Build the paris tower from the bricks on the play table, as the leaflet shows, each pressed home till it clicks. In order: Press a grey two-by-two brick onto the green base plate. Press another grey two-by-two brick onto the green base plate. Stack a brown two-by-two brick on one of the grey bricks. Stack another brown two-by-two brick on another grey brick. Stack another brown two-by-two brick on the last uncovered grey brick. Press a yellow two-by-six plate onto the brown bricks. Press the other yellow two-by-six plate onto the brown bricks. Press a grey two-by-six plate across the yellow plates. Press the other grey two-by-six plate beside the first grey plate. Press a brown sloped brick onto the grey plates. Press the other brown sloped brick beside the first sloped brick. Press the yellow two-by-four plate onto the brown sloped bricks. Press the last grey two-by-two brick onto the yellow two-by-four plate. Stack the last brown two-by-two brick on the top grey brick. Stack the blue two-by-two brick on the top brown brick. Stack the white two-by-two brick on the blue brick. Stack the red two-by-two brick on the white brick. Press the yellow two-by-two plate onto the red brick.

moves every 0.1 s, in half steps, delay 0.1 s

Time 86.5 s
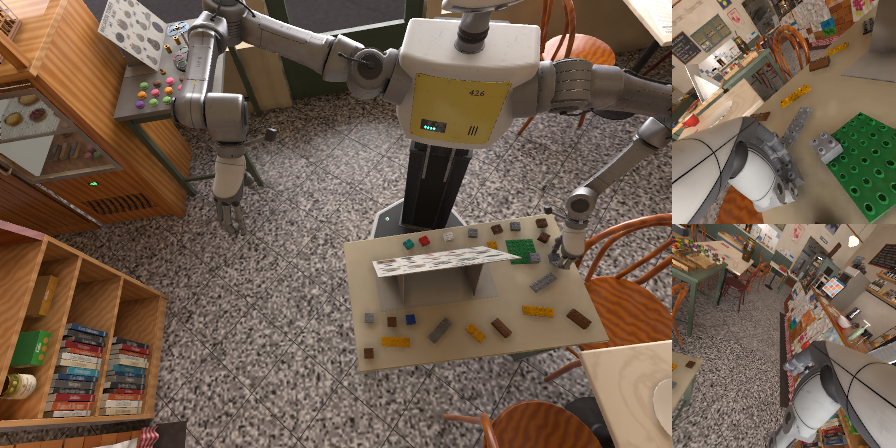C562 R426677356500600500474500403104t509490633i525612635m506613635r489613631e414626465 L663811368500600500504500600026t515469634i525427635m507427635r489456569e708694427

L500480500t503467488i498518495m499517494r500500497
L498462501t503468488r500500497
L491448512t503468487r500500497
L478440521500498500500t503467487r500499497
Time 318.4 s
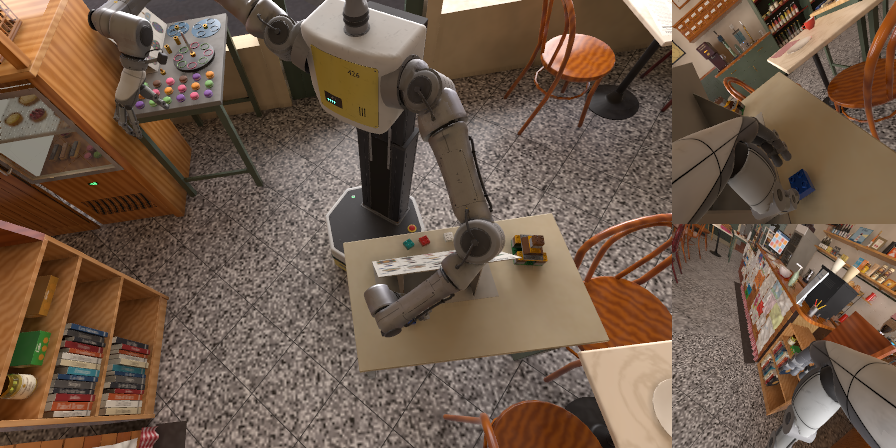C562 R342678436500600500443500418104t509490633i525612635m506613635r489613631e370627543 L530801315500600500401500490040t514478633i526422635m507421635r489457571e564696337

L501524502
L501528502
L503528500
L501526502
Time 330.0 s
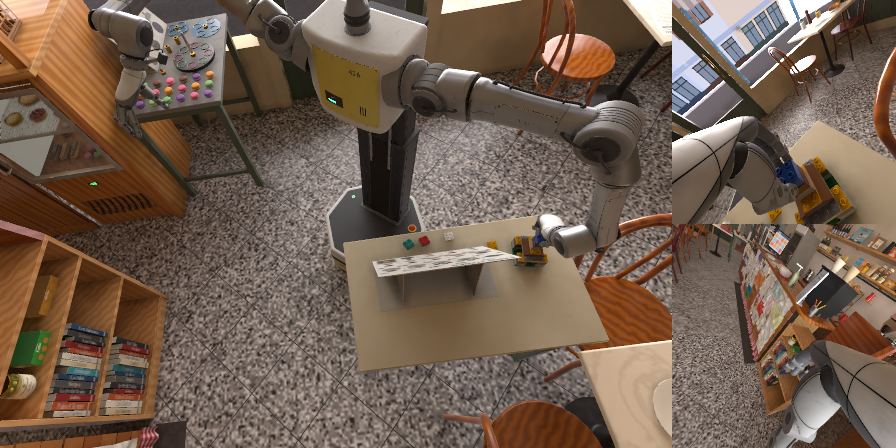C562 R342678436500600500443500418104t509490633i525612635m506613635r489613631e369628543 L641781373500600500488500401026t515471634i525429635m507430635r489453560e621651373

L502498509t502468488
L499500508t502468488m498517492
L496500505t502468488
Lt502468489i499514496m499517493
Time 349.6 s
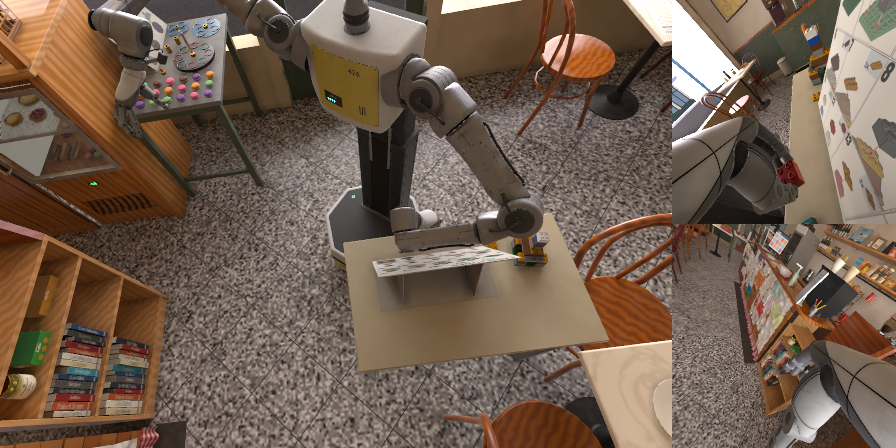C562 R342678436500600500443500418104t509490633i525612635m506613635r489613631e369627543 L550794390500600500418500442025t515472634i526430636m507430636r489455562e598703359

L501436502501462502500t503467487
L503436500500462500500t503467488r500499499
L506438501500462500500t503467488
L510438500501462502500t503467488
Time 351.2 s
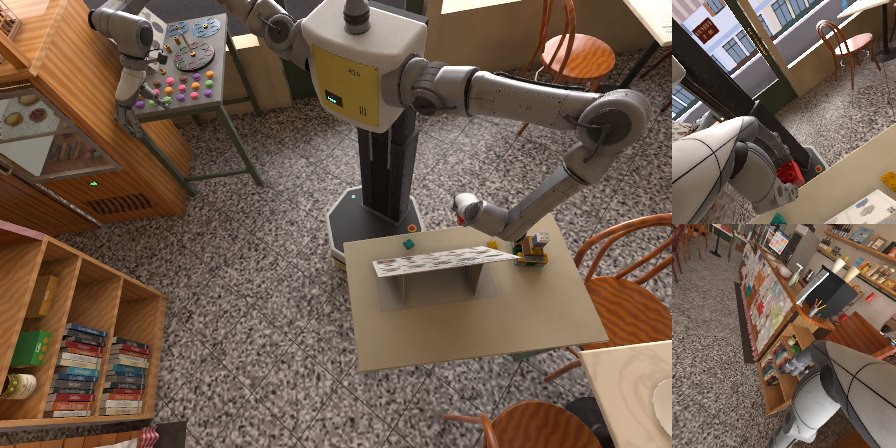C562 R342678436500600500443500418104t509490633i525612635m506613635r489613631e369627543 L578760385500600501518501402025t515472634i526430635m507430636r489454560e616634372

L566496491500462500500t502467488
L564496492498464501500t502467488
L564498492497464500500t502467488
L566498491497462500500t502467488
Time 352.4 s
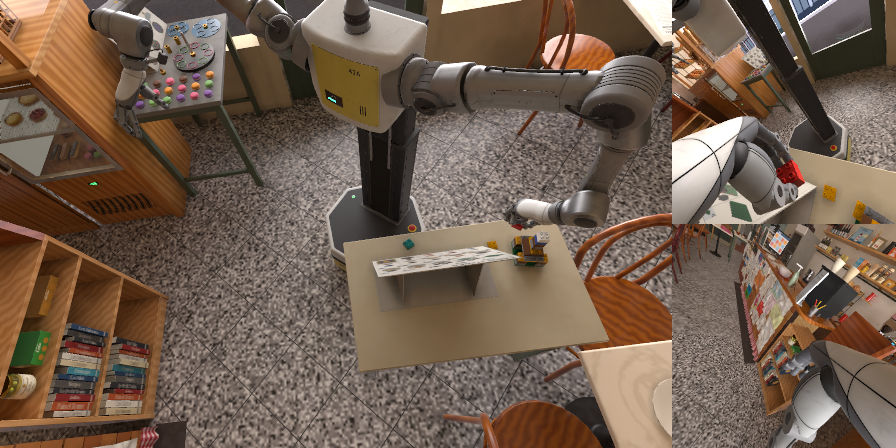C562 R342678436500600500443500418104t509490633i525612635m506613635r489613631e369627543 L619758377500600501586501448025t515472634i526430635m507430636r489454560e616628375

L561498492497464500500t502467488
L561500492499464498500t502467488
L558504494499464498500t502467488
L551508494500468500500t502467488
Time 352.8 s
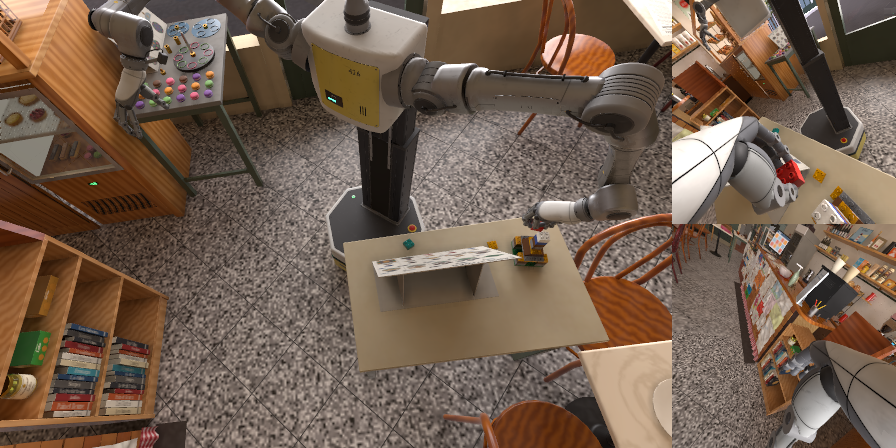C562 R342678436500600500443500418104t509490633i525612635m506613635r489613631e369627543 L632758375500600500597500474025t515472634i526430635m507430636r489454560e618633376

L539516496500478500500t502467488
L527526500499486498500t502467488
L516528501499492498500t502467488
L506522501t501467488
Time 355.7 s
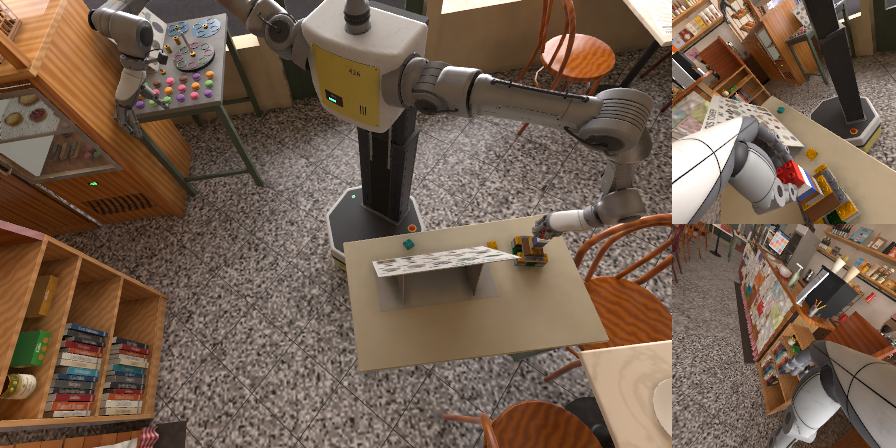C562 R342678436500600500443500418104t509490633i525612635m506613635r489613631e369627543 L640771373500600500599500490025t515472634i526430635m507430636r489454560e623647377

L506500501t500467487
L505500504t500467488
L503500508t500467488
L499500508t500467488
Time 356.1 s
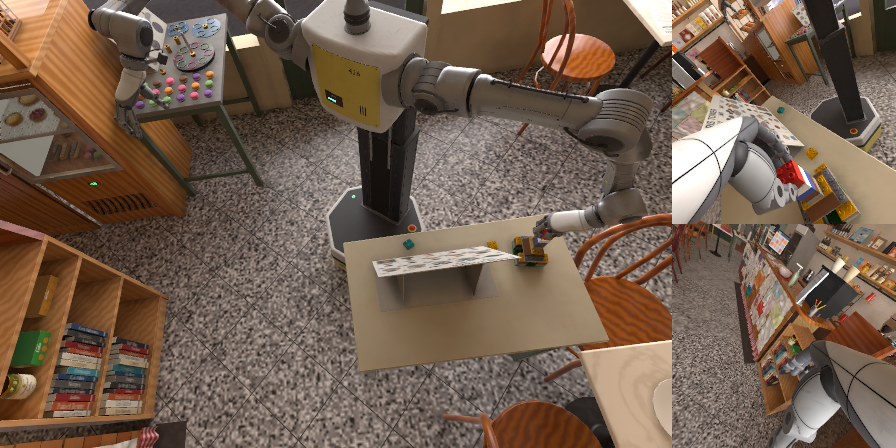C562 R342678436500600500443500418104t509490633i525612635m506613635r489613631e369627543 L641771373500600500599500490025t515472634i526430635m507430636r489454560e624647377

L498500504t500467488
Lt500467488
L500504500t500467488
L500510500t500467488
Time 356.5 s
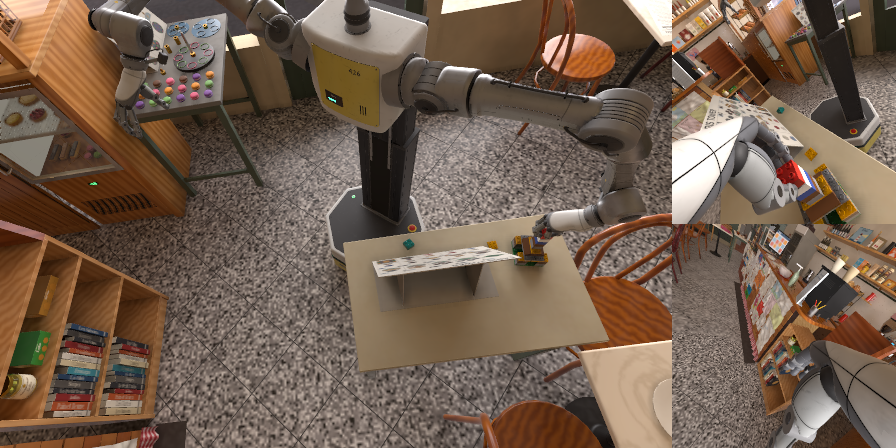C562 R342678436500600500443500418104t509490633i525612635m506613635r489613631e369627543 L641771374500600500599500490025t515472634i526430635m507430636r489454560e624647377

L500512500t500467488
L500514500t500467488
L500512500t500467488
Lt500467488
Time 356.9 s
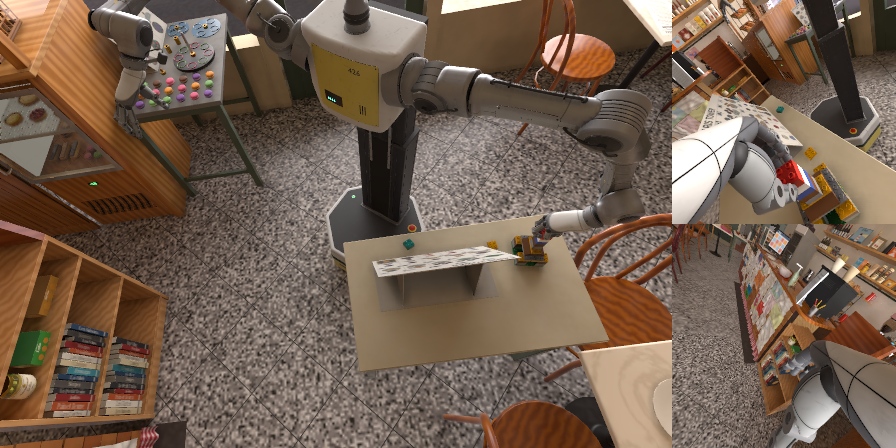C562 R342678436500600500443500418104t509490633i525612635m506613635r489613631e369627543 L641772374500600500599500490025t515472634i526430635m507431635r489454560e624648377

Lt500467488m499517493
Lt500467488i498516495
Lt499474492i498512496m499513495
L500504500t499491498i499504499m500504499
L500498500t500501500i499500500m500500501
Li500499500m500499500
Li500499500
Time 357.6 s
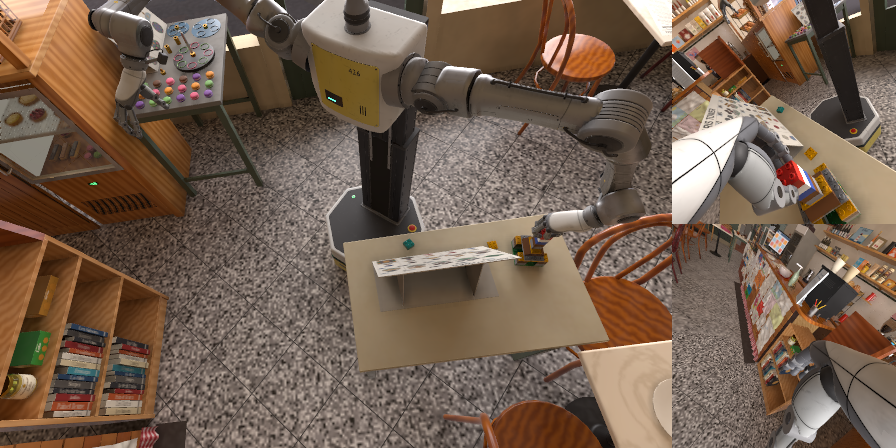C562 R342678436500600500443500418104t509490633i525612635m506613635r489613631e369627543 L640771373500600500599500490029t514475634i526429635m507429636r489454560e624647377

L501498502t500500499i500499500m500499499
Lt500502500i500497500m500497500
Lt499504500i500494500m500493500r500501503
Lt500503500i500495500r500502506
Lt500500501m500497499r500503507
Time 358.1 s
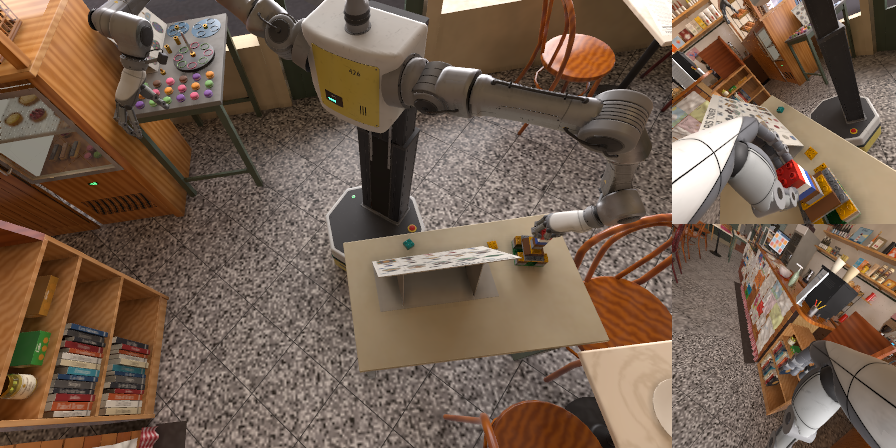C562 R342678436500600500443500418104t509490633i525612635m506613635r489613631e369627543 L641771373500600500599500490037t514477634i526425635m507424636r489454562e624647377

L500496503t500498500r500502507
L500482503r500501505
L501466502
L500458503r500500502
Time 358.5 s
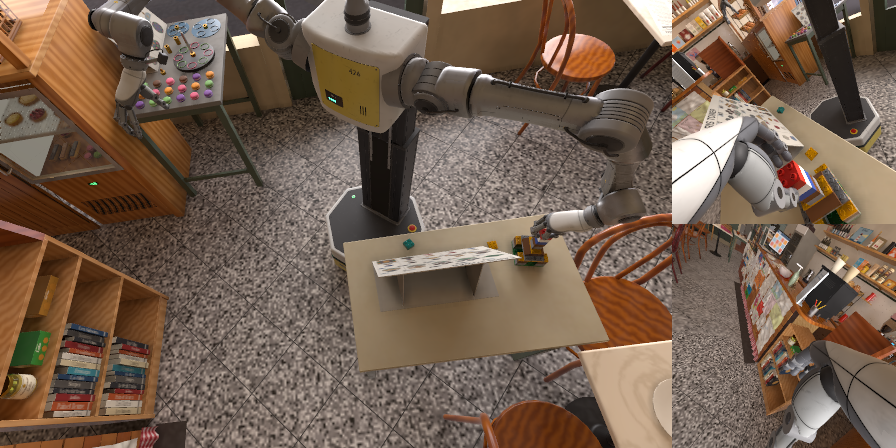C562 R343678436500600500443500418104t509490633i525612635m506613635r489613631e369627543 L641769373500600500599500490037t514476634i526423635m507423635r489457570e623644377

L500460503
L500474503
hold
hold
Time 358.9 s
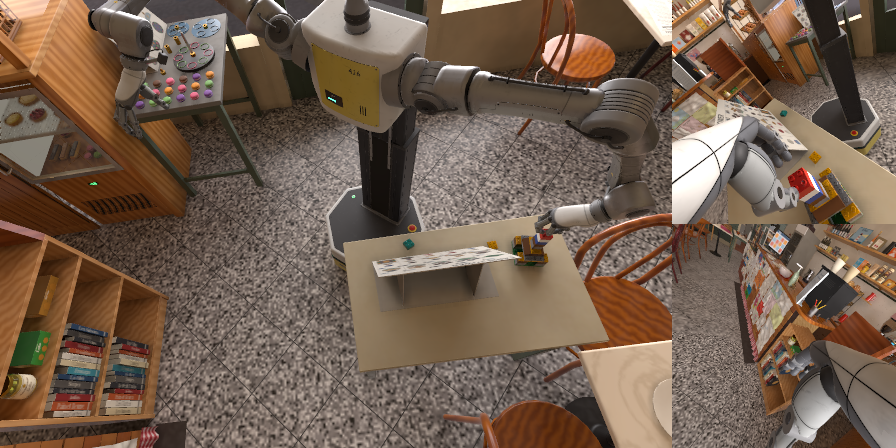C562 R342678436500600500443500418104t509490633i525612635m506613635r489613631e369627543 L640762373500600500599500490037t514476634i526423635m507423635r489457571e621640377

hold
hold
hold
Lt499504501i499495501m500504498
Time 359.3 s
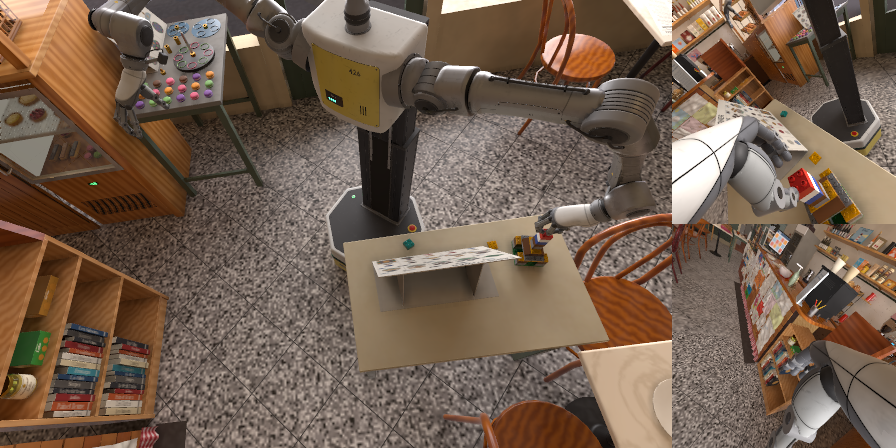C562 R343678436500600500443500418104t509490633i525612635m506613635r489613631e369627543 L641762373500600500599500490037t514476634i526423635m507423635r489457571e621640377

Lt498514502i497483502m499518486
Lt496526501i496472501m499526469
Lt495529498i494475499m500525453
Lt497521497i494482497
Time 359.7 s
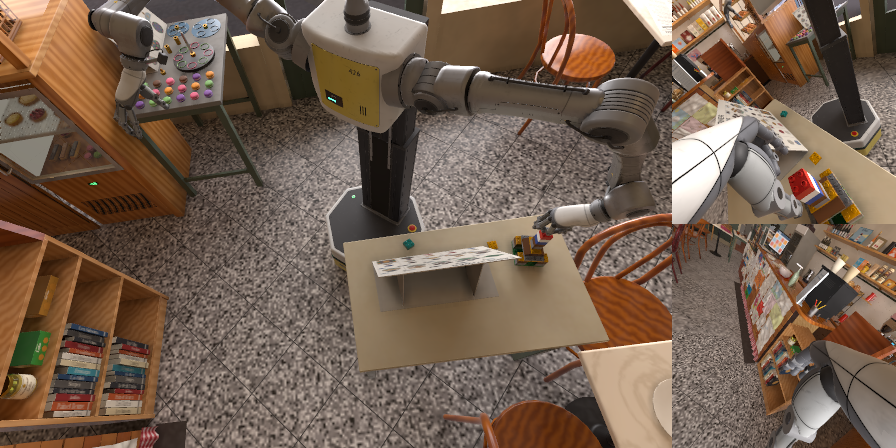C562 R342678436500600500443500418104t509490633i525612635m506613635r489613631e369627543 L640762373500600500599500490060t510499635i522396637m506450603r489457571e621640377

Li495491497
Lm500501494
Lm500499495
Lt500501500
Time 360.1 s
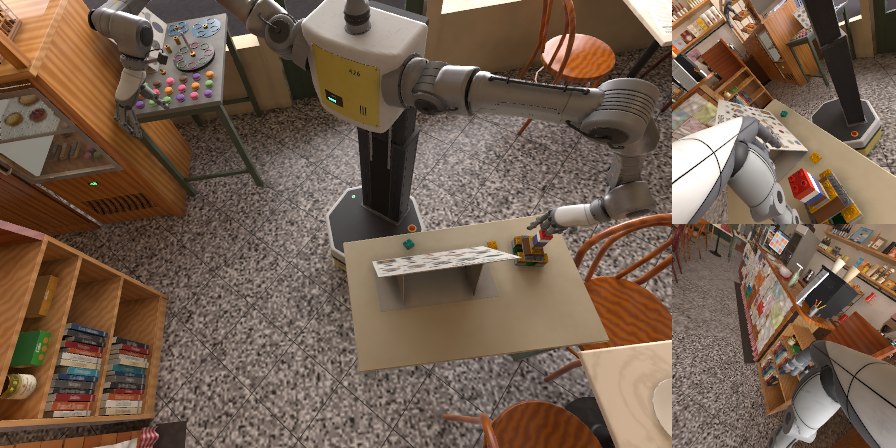C562 R342678436500600500443500418104t509490633i525612635m506613635r489613631e369627543 L640762373500600500599500490072t509509633i517388634m507454582r489457571e621640377

hold
hold
hold
L483498508
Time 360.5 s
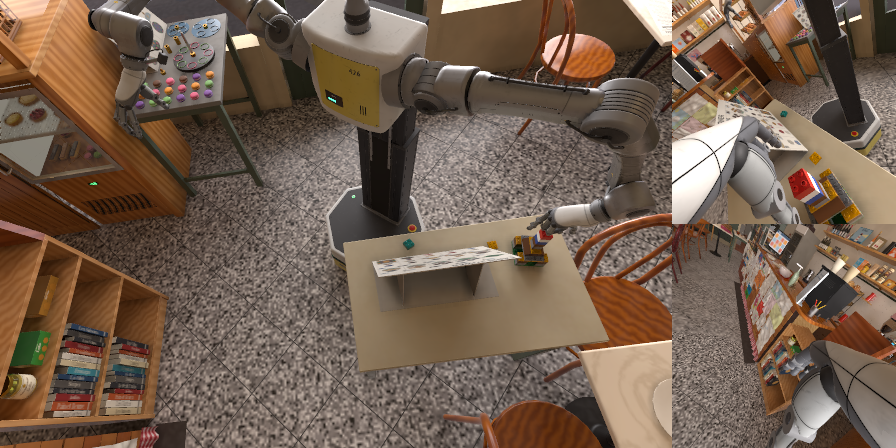C562 R342678436500600500443500418104t509490633i525612635m506613635r489613631e369627543 L640762373500600500599500490074t509510633i517387634m507453580r489457571e621640377

L466498515500498500500
L456498518500490500500
L453498518500480500500t500498500i499506501
L458500517500472500500t501495501i500510502
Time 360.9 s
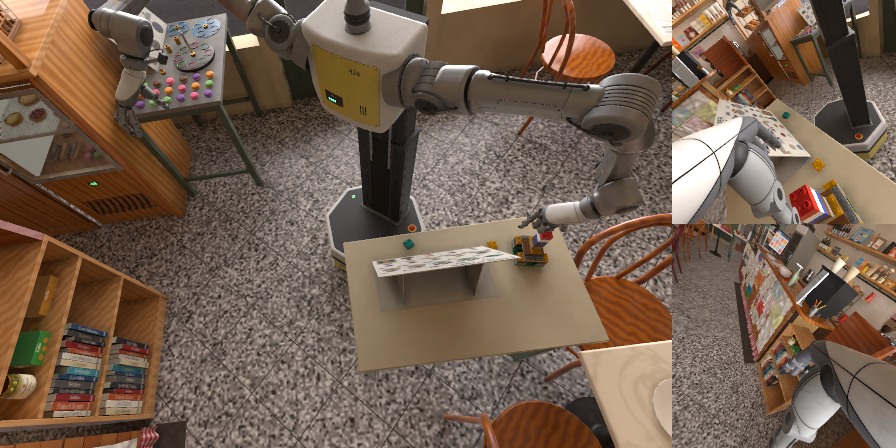C562 R342678436500600500443500418104t509490633i525612635m506613635r489613631e369627543 L632763376500600500600500497073t509510633i516389634m507453580r489457571e620636376

L464500515500468500500t501492501i500512501
L468504514500466500500t501491500i500511500
L470506513498464501500t502490500i500510498
L470508513498464501500t502490499i500510494
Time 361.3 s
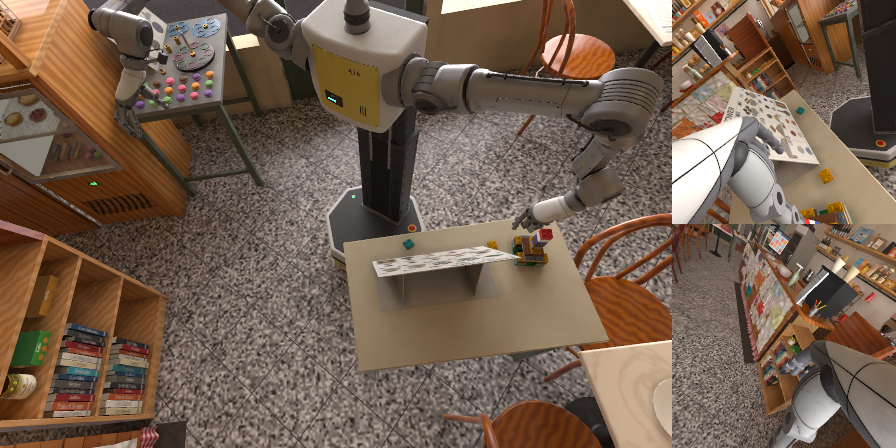C562 R342678436500600500443500418104t509490633i525612635m506613635r489613631e369627543 L624764379500600500597500523054t510499634i516404635m507453580r489457571e619633376

L471510512499464498500t502490496i500510491
L471514512499464498500t502490493i500510490
L474516512500466500500t502490490i500510493
L478520511500466500500t503490492i501510497
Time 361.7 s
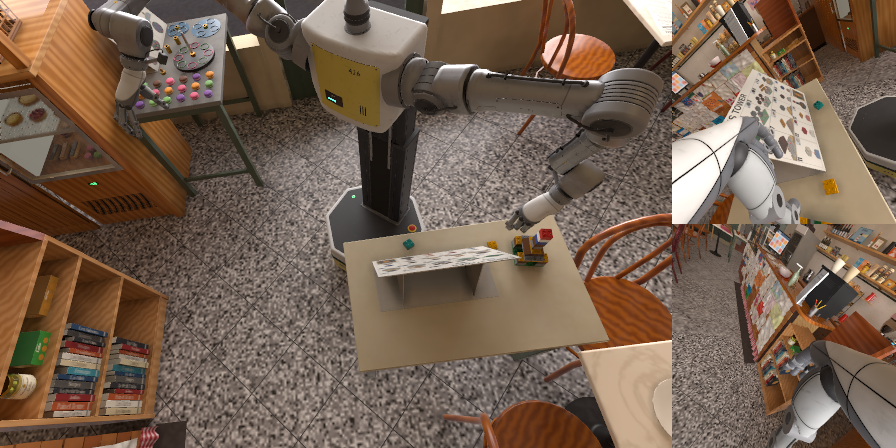C562 R342678436500600500443500418104t509490633i525612635m506613635r489613631e369627543 L618767381500600500588500548034t513485627i516418624m507453580r489457571e619634376

L480524510500464500500t502490495i501510500
L482528509500464500500t501492498i501510500
L485528506500466500500t501494499i501505500
L489530506499466498500t501496500i501504500
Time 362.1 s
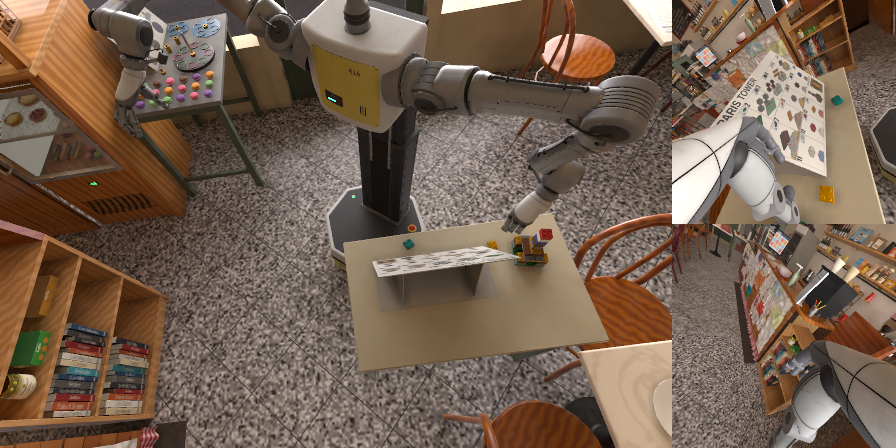C562 R342678436500600500443500418104t509490633i525612635m506613635r489613631e369627543 L614773383500600501572500570018t515475622i518429624m507453580r489457571e621640376

L494530505499464498500t501496500i500502500
L494532505499464498500
L496532505500466500500t501495500
L498532504500466500500t500499500i500501500e504542495
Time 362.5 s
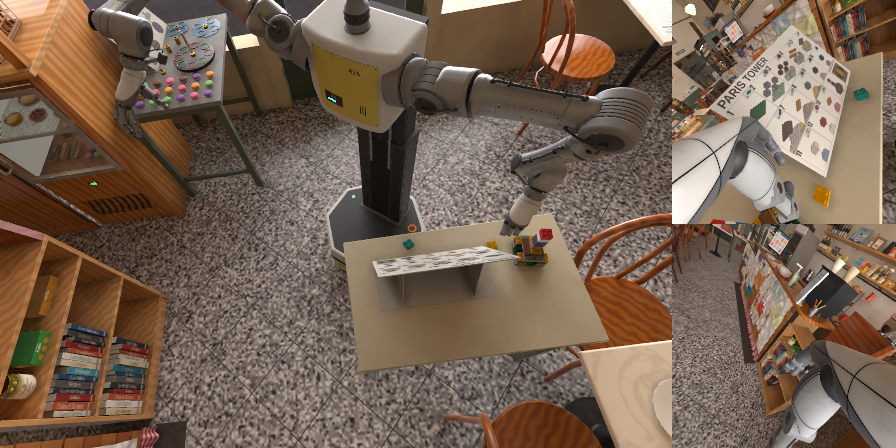C562 R342678436500600500443500418104t509490633i525612635m506613635r489613631e369627543 L613780383500600500551500586013t516471622i518431624m507453580r489457571e623648376

L498532501499464498500t500496499i501505498m500500499r500499499
L498534501499464498500t500499500i500501500m500500501r500499500
L501532502500464500500t500497499i500502499m500500501
L500532500500464500500t500499501i499498501r500500501
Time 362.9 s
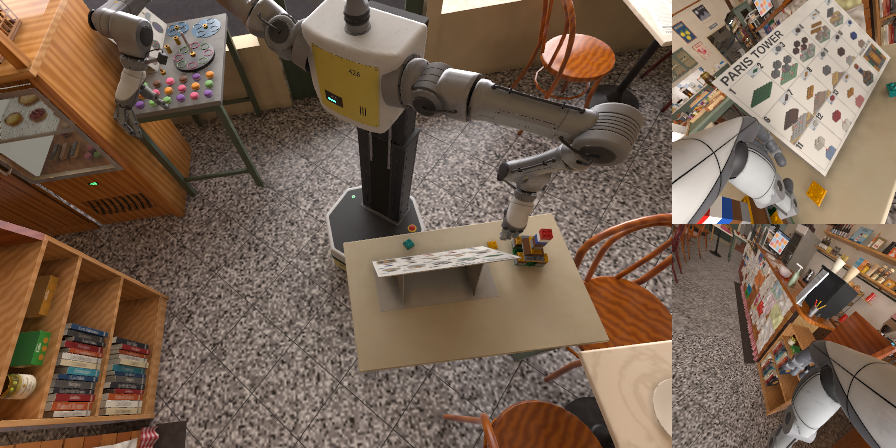C562 R342678436500600500443500418104t509490633i525612635m506613635r489613631e369628543 L613787383499600500525500597009t517468622i518432623m507453580r489456571e624657375

L501532502500466497500
L500534503500466497500
L498532501499466498500
L500530500500468500500
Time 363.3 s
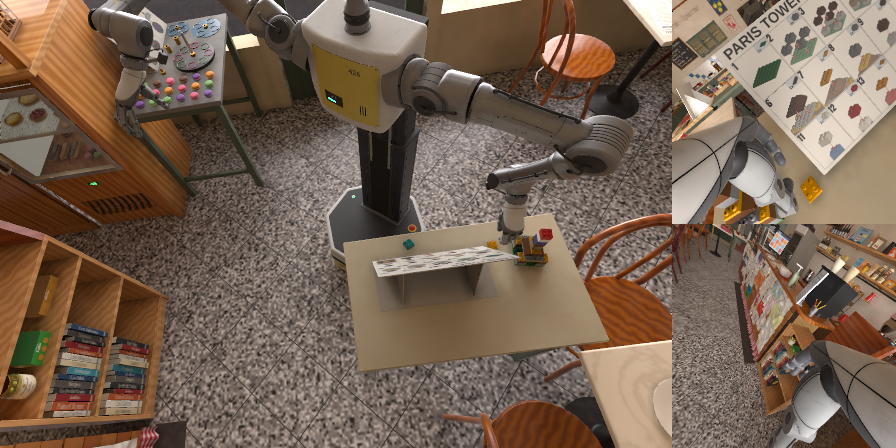C562 R342678436500600500443500418104t509490633i525612635m506613635r489613631e369628543 L613794383500600500499500600009t517468623i518431624m507453580r489456571e624666375

L501530502500474500500
L501532502499482498500
L501532502499488498500
L501526502500494500500
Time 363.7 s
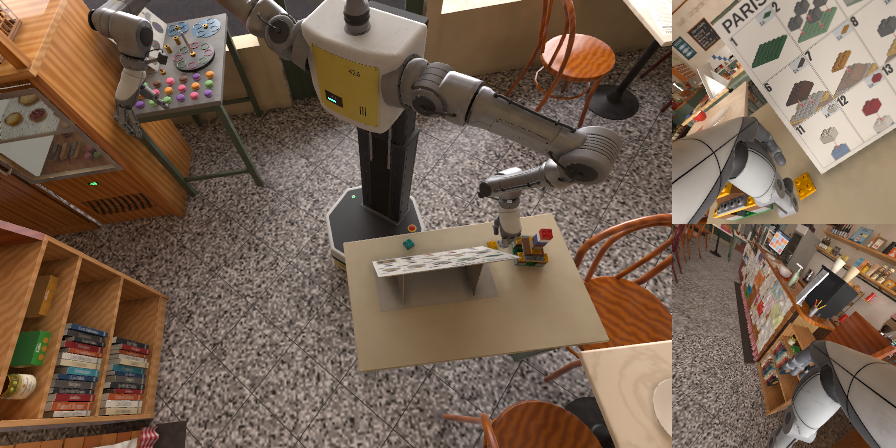C562 R342678436500600500443500418104t509490633i525612635m506613635r489613631e369628543 L613801383500600500484500599009t517468623i518431624m507453580r489456571e623674375

L500516500
L500508500
hold
hold
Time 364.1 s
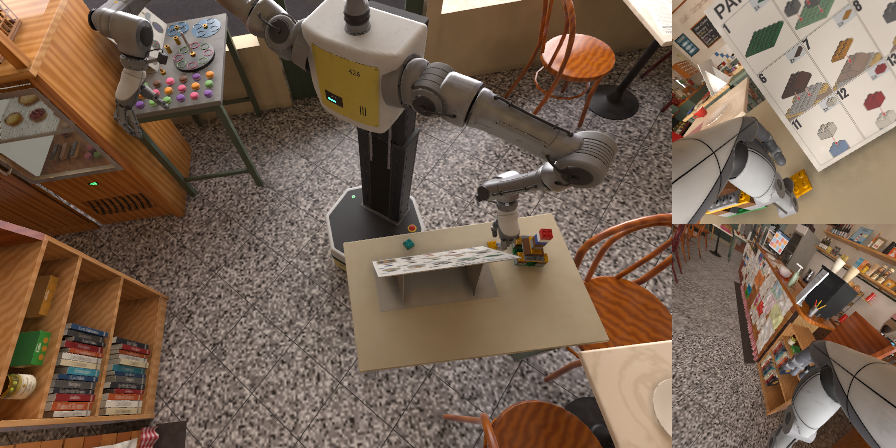C562 R342678436500600500443500418104t509490633i525612635m506613635r489613631e369628543 L613804383500600500483500599009t517468623i518431624m507453580r489456571e623676376

hold
L501508504
L501520504500498500500
L501526502
L501528502
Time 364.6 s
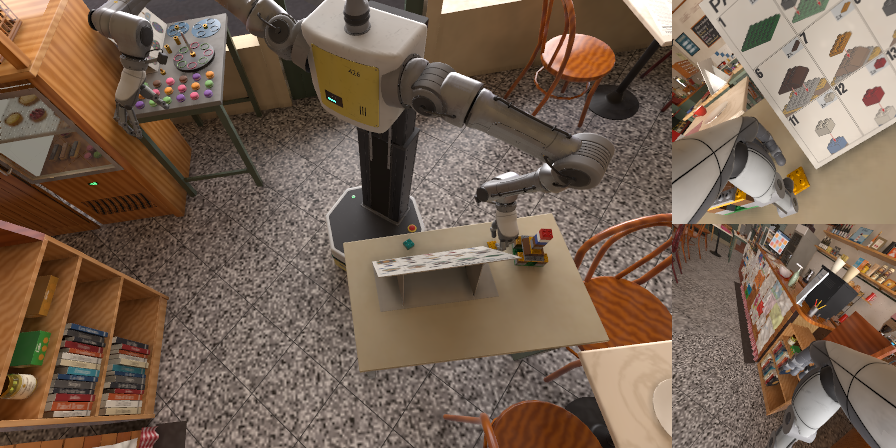C562 R342678436500600500443500418104t509490633i525612635m506613635r489613631e369628543 L613808383500600500483500598009t517468623i518431624m507453580r489456571e623679376

L501526502
L500524503
L501516502
L501510502t500497500i500502500
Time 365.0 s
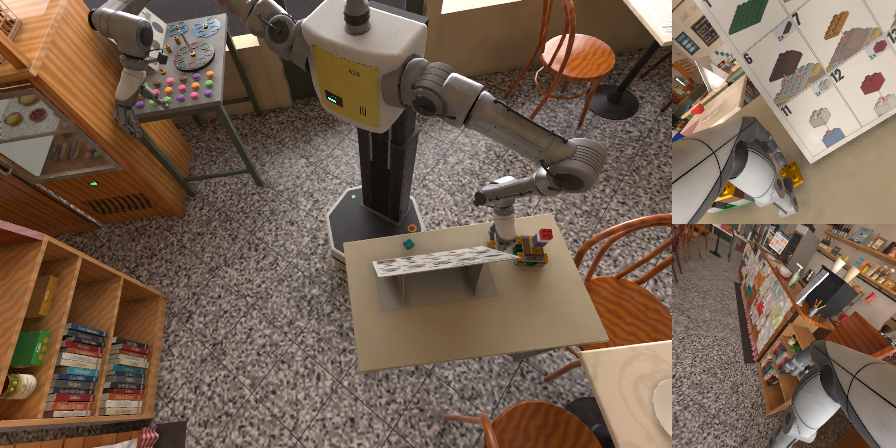C562 R342678436500600500443500418104t509490633i525612635m506613635r489613631e369628543 L613813383500600500483500598009t517468623i518431624m507453580r489456571e623684377

L501506502t501494500i501505500
Li501505500
Lt501494500i501506500
Lt500497499i500503499
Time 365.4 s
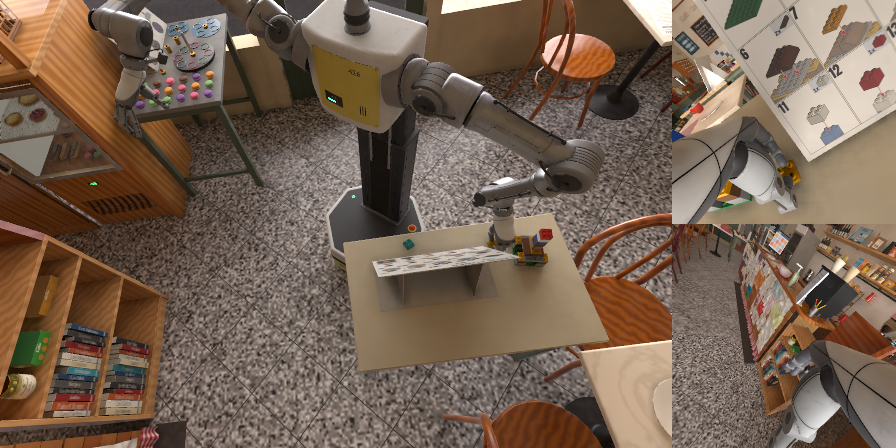C562 R342678436500600500443500418104t509490633i525612635m506613635r489613631e369628543 L613814384500600500483500598005t517464623i519434625m507453580r489456571e622685377

Lt501494497i501506497m500500498r500500498
Lt501491496i501508495m500500496r500500497
Lt501491496r500500497
Lt501491497m500500496r500500497
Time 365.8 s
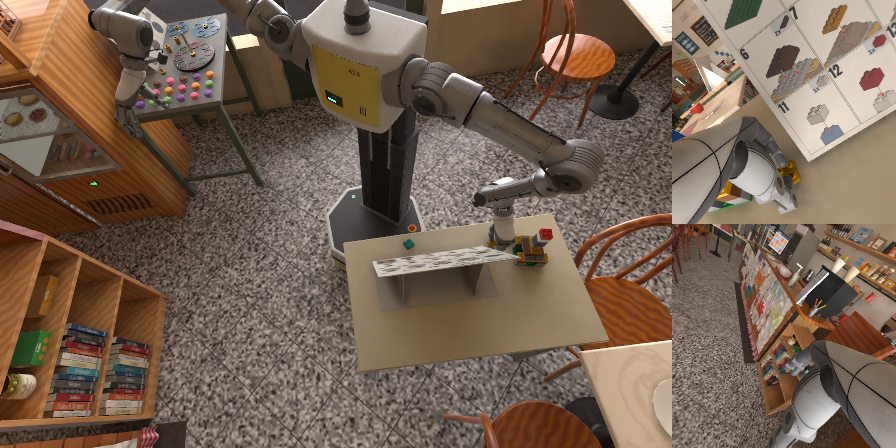C562 R342678436500600500443500418104t509490633i525612635m506613635r489613631e369628543 L613814384500600500483500598005t517464623i518434624m507453577r489456569e622685377

L501496502t501491497m500500497r500500497
L501490502t501491497m500500497r500500497
L501480502t501491497m500500497r500500497
L500472500
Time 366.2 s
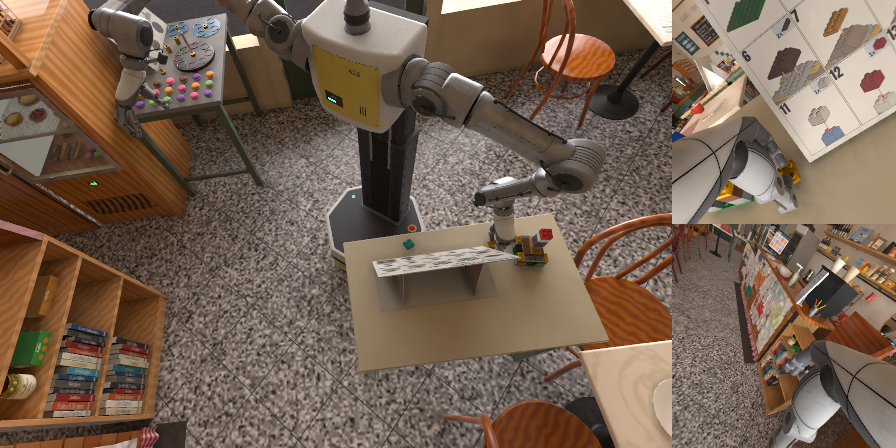C562 R342678436500600500443500418104t509490633i525612635m506613635r489613631e369628543 L613811383500600500483500598005t517464623i518434624m507453573r489456565e623683377

L501466504500504500500t501491497m500500497r500499497
L505462506500508500500
L507460512500514500500t501491497m500500497r500499497
L509464516500522500500
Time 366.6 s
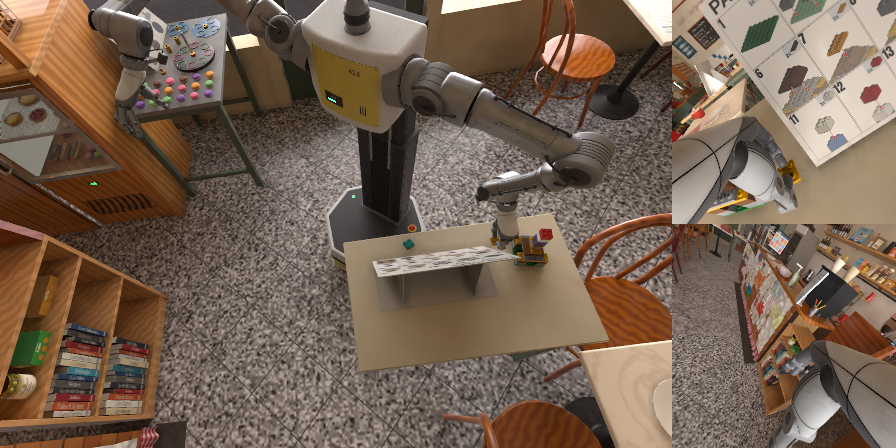C562 R342678436500600500443500418104t509490633i525612635m506613635r489613631e369628543 L613804385501600500488500599005t517464623i518434624m507453570r489455562e624675376

L512464516500530500500
L513460518501534502500t501491497m500499499r500498499
L512454516500534503500
L510450513498536501500
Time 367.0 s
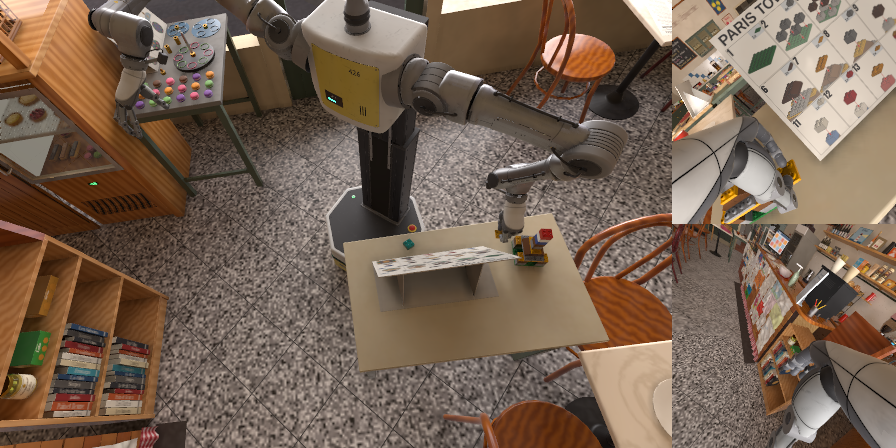C562 R342678436500600500443500418104t509490633i525612635m506613635r489613631e369628543 L616795388501600500512499599005t517464623i518434624m507452568r489453560e625666377

L507450510498536501500
L504450509501536502500
L503450508501536502500
L502450503500536503500
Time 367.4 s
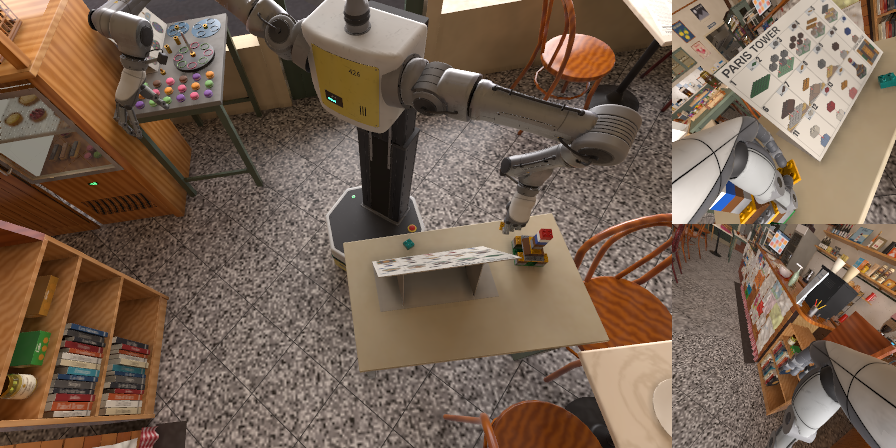C562 R342678436500600500443500418104t509490633i525612635m506613635r489613631e369628543 L617784389501600500539499592005t517464623i518434624m507452568r489453560e625655377

L502450503500536503500
L504448502498536501500
L504450499500536500500
L506450498501536502500
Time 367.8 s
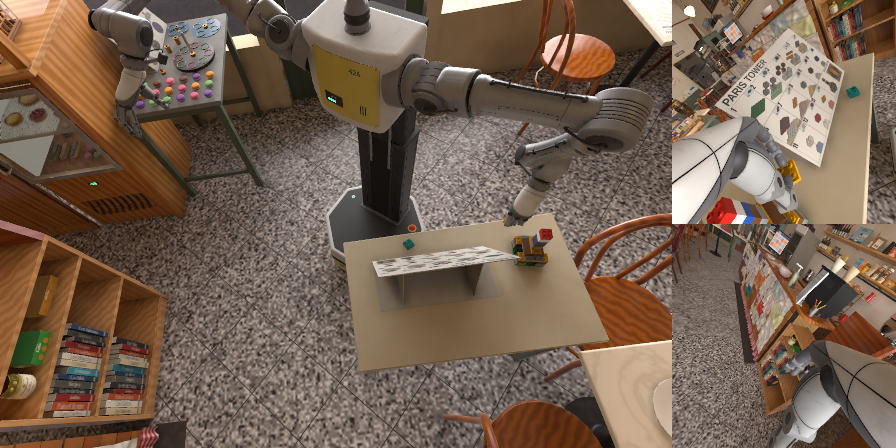C562 R342678436500600500443500418104t509490633i525612635m506613635r489613631e369628543 L617773389501600500562499578005t517464623i518434624m507452568r489453560e622643377

L511450494500536503500
L516452491500536503500
L520456487501538502500
L526462485501536502500
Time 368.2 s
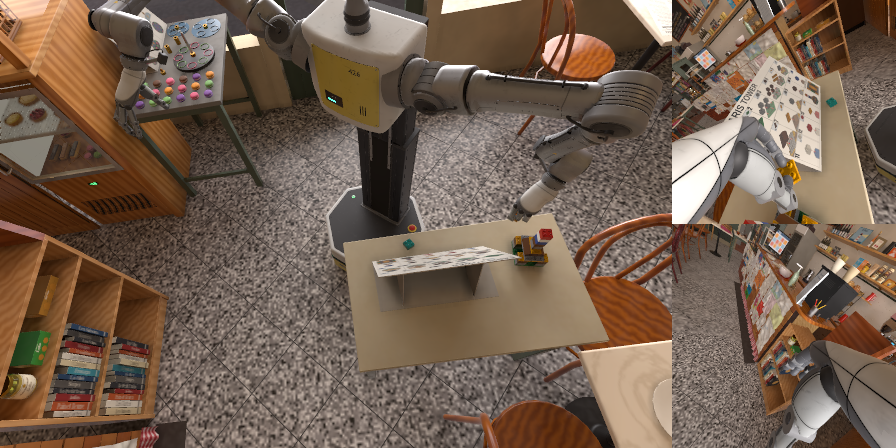C562 R342678436500600500443500418104t509490633i525612635m506613635r489613631e369628543 L620763387501600500581499558005t517464623i518434624m507452568r489453560e619633376

L533468480498536501500
L536474478498536501500
L539480476500536500500
L542486476501536502500
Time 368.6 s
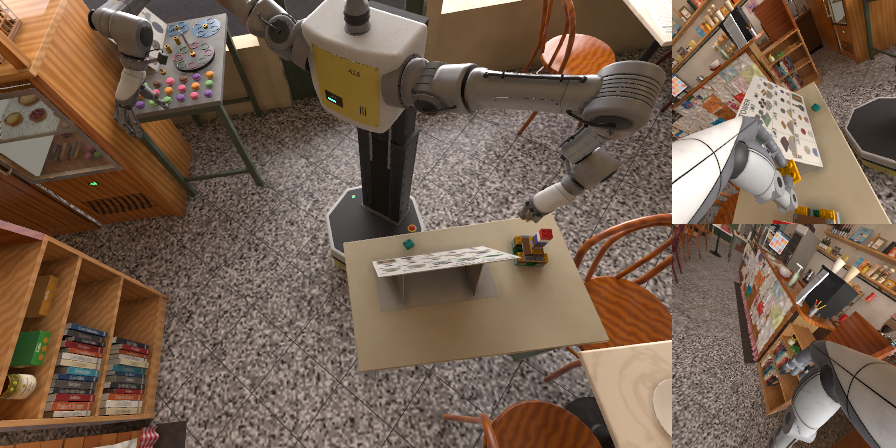C562 R342678436500600500443500418104t509490633i525612635m506613635r489613631e369628543 L627757382501600500594499534005t517464623i518434624m507452568r489453560e617629376

L542490476501536502500
L544494475500534500500
L541498474500532500500
L536504478500530500500
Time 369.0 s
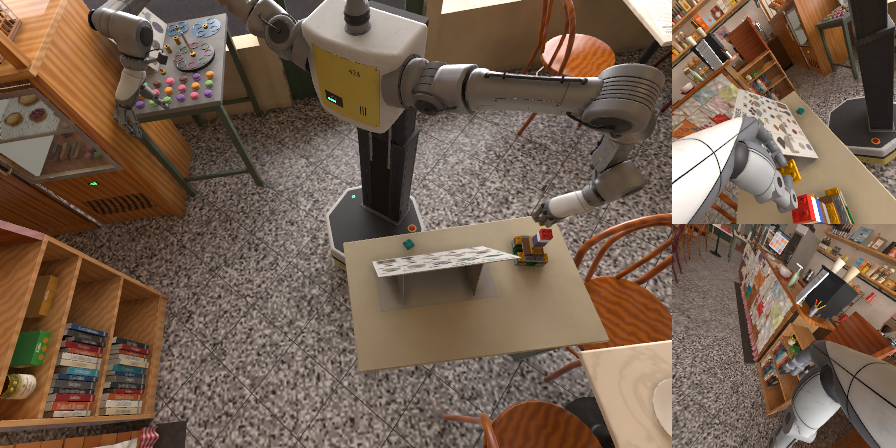C562 R342678436500600500443500418104t509490633i525612635m506613635r489613631e369628543 L636756376500600500600500508005t517464623i518434624m507452568r489453560e618632376

L530512483500522500500
L519522488500514500500
L512526496499508498500t501491497m500499499
L506520501t501491497
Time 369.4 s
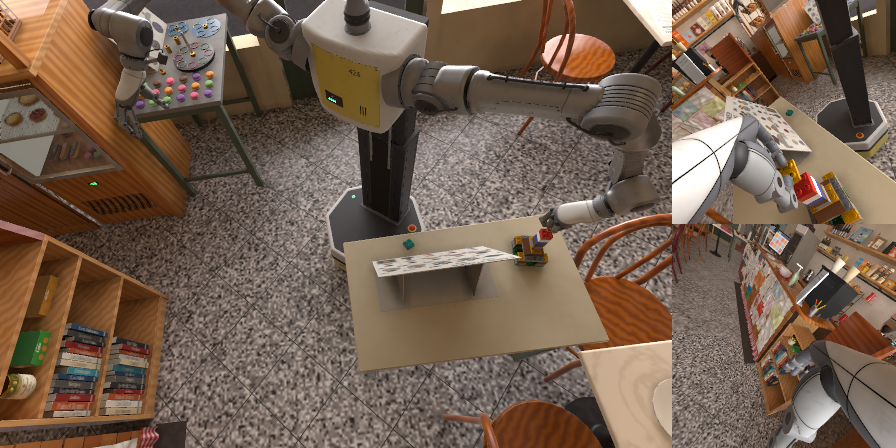C562 R343678436500600500443500418104t509490633i525612635m506613635r489613631e369628543 L641760373500600501600500496005t517464623i518434624m507452568r489453560e621638377

L501510502t501491497
Lt501491497
Lt501491497
Lt501491497
Lt501491497
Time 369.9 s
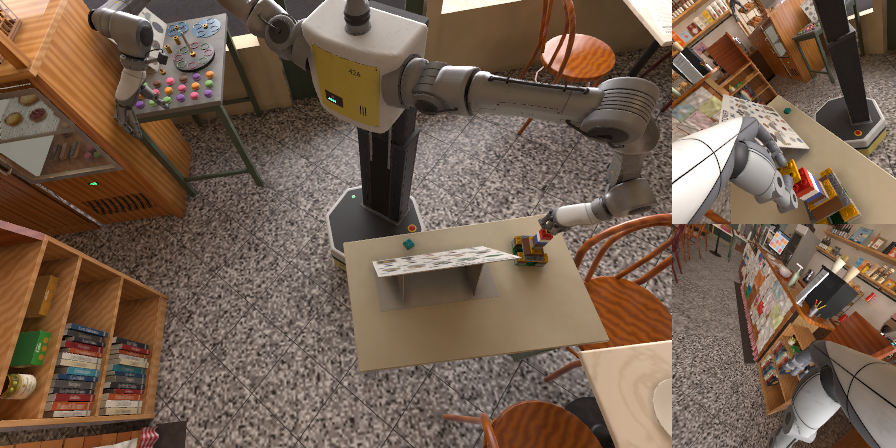C562 R342678436500600500443500418104t509490633i525612635m506613635r489613631e369628543 L641762373501600500600499496006t517464623i518434624m507451567r489453560e621639377

L502506503
L501516504500502503500t500492497i501507497
L501522504t500492497
L502520503t500492497
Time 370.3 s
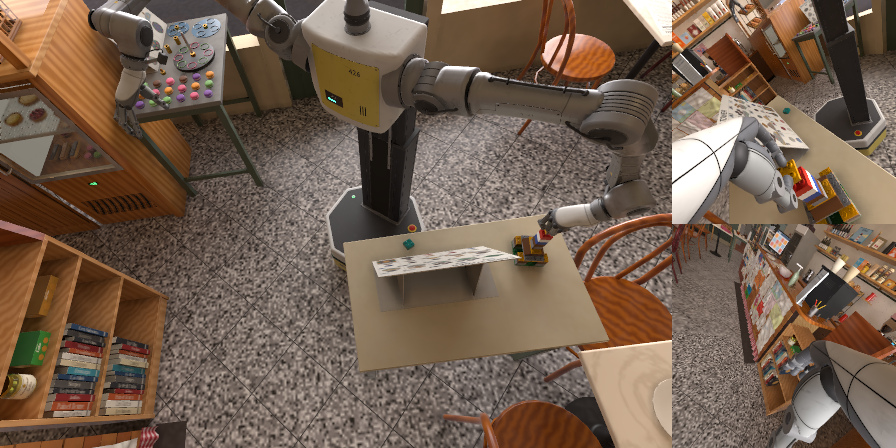C562 R342678436500600500443500418104t509490633i525612635m506613635r489613631e369628543 L641765374500600500600500495006t517464623i518434624m507451567r489453560e622642377

L501516502t500493497i501506497
L500512503t500493497
L500506503t500493498
L500502503
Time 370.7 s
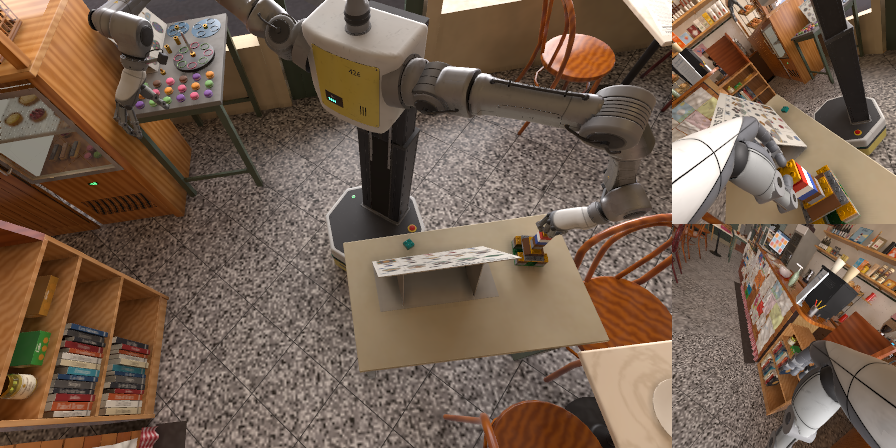C562 R343678436500600500443500418104t509490633i525612635m506613635r489613631e369628543 L641768374500600500600500495006t517464622i518434624m507451567r489453560e623645377

Lt500493498i501506498m500500501
L497500502t500493498
Lt500493498
L502500499t500493498
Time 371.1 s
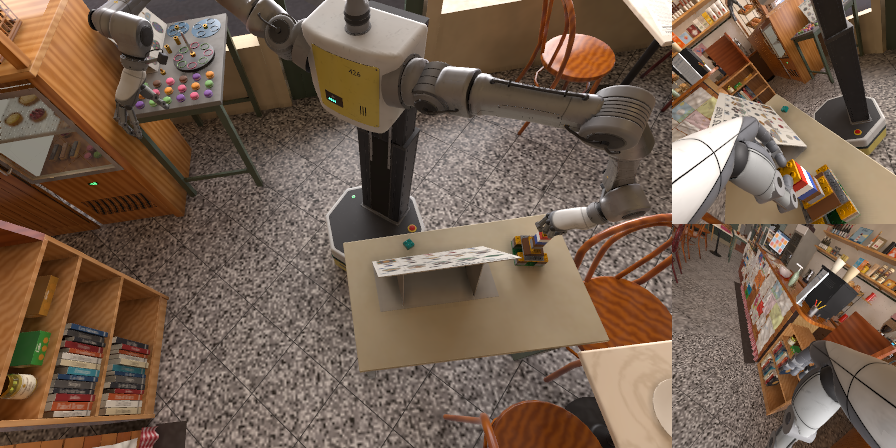C562 R343678436500600500443500418104t509490633i525612635m506613635r489613631e369628543 L641768374500600500600500495006t517464623i518434624m507451568r489453560e623645377

L504498499
L504498502
L503500508t500494497r500501501
L500500507
